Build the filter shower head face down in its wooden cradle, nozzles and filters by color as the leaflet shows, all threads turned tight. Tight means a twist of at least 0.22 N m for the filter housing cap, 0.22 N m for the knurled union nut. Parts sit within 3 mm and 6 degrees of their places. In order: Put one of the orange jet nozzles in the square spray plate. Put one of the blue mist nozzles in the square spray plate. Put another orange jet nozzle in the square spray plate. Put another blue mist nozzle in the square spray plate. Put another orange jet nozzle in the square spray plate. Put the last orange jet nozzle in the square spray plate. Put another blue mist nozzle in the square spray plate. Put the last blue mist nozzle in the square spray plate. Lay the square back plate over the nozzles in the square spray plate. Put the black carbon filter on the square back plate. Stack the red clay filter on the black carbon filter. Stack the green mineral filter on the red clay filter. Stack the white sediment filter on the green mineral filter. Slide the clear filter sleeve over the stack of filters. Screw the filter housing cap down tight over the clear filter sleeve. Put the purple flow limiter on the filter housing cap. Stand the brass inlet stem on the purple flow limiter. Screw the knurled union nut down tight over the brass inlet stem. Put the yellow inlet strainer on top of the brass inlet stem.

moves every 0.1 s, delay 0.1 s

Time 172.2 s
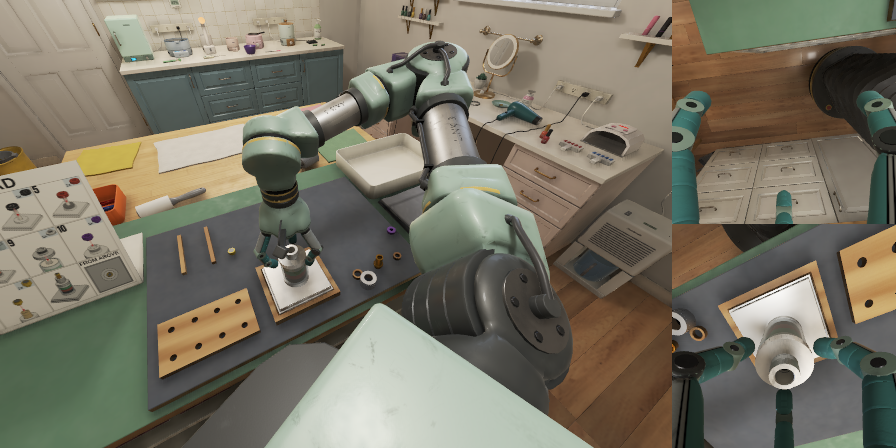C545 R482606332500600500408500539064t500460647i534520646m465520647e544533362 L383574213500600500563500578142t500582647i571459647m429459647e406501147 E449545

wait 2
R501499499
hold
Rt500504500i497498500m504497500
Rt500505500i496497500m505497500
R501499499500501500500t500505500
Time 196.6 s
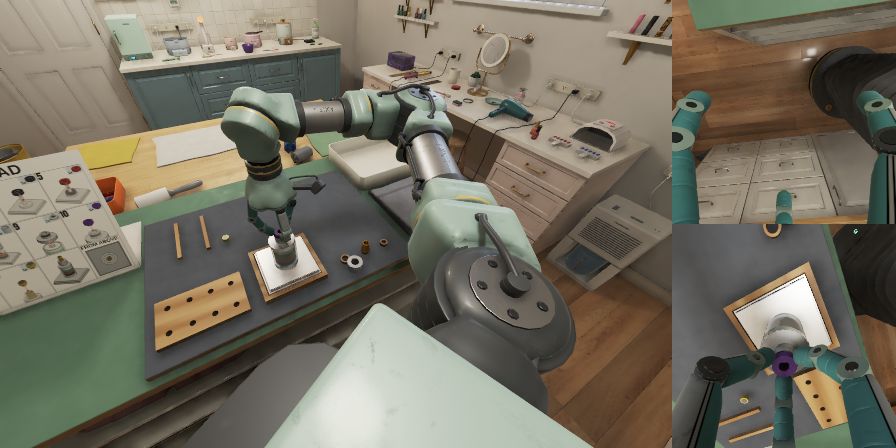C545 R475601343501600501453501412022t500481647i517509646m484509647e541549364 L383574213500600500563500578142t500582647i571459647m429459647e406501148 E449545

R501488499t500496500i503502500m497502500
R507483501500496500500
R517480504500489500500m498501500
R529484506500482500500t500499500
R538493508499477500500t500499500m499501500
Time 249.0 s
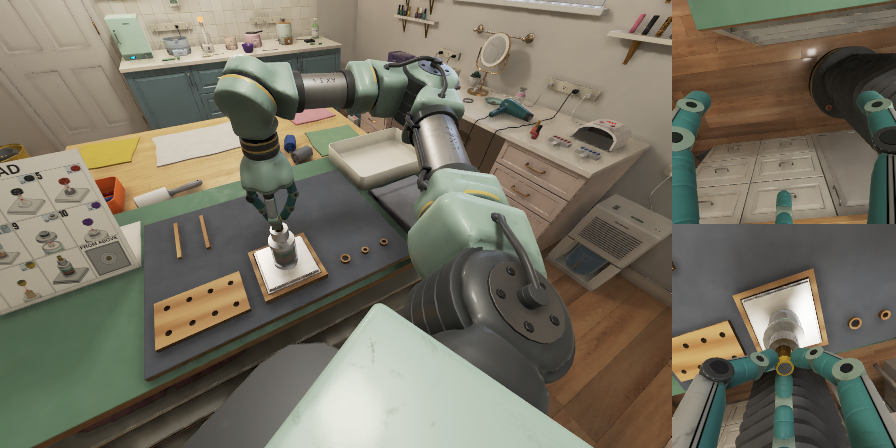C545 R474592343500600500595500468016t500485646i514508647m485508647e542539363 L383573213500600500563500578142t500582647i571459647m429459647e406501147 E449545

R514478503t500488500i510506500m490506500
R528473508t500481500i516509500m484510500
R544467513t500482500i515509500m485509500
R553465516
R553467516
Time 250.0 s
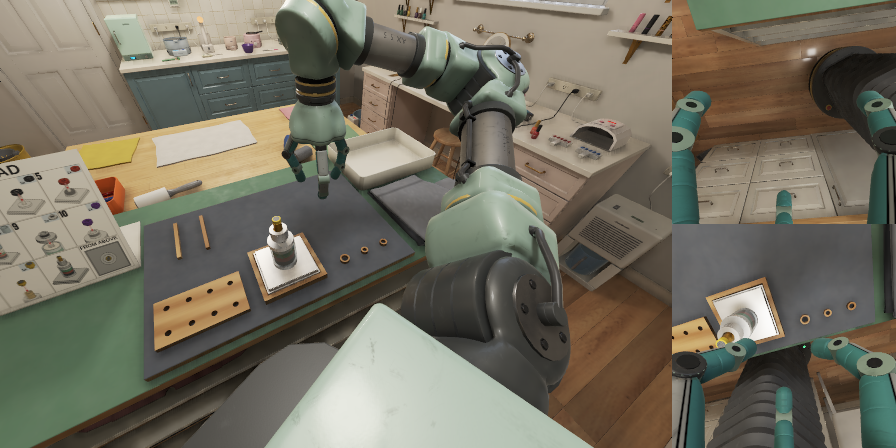C545 R497573351499600500595501468060t500462646i533519647m467519647e564535358 L383573213500600500563500578142t500582647i571459647m429459647e405501148 E449545

hold
hold
hold
hold
hold
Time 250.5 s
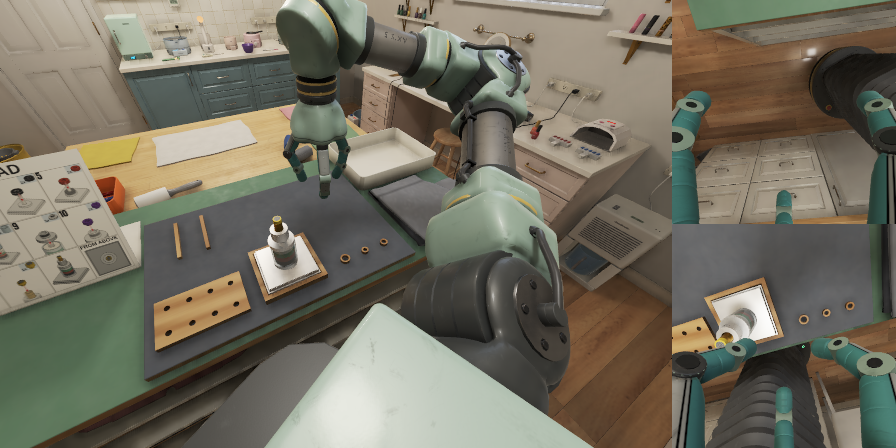C545 R497573351500600500595500468060t500462646i533519647m467519647e565535358 L383573213500600500563500578142t500582647i571459647m429459647e406501147 E449545

hold
hold
hold
hold
hold
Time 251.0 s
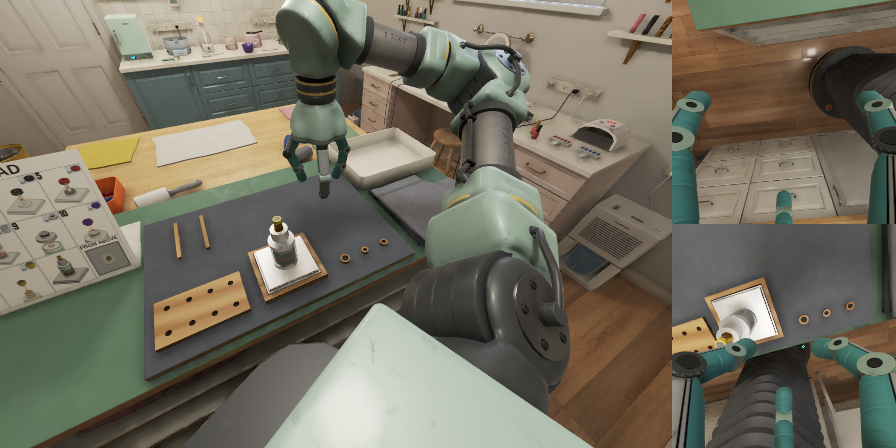C545 R497573351500600500595500468060t500462646i533519647m467519647e565535358 L383573213500600500563500578142t500582647i571459647m429459647e406501147 E449545

hold
hold
hold
hold
hold
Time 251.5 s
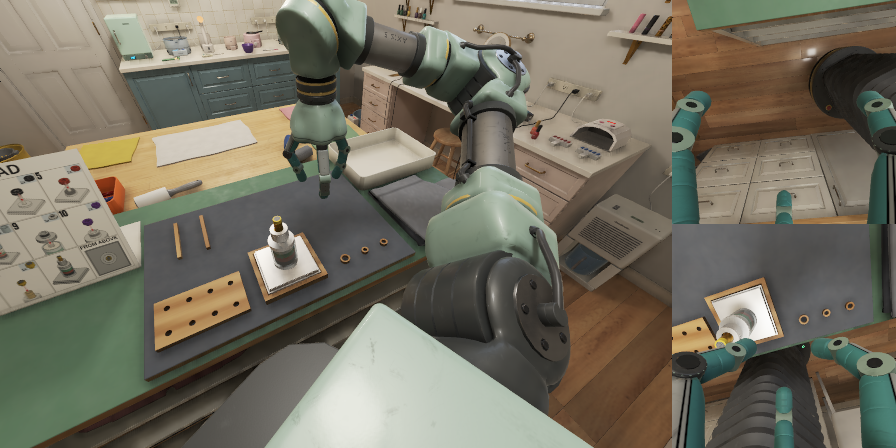C545 R497573351500600500595500468060t500462646i533519647m467519647e565535358 L383573213500600500563500578142t500582647i571459647m429459647e406501147 E449545

done
